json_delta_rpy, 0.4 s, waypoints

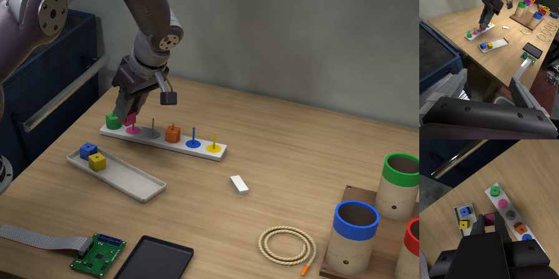R 576 -248 96, 21 35 -91, 85 -53 -1, 24. L 373 47 176, 32 -73 -60, -91 -42 2, 94. Camera -555 -598 782, 83 13 -54, 19 -98 6

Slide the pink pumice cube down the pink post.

{"right": {"position": {"x": 54.2, "y": 3.8, "z": -1.1}, "rotation": {"roll": -0.3, "pitch": -0.3, "yaw": -12.0}, "grip": 0.21}, "left": {"position": {"x": -0.2, "y": 0.1, "z": 0.0}, "rotation": {"roll": 0.0, "pitch": -0.1, "yaw": 0.0}}}
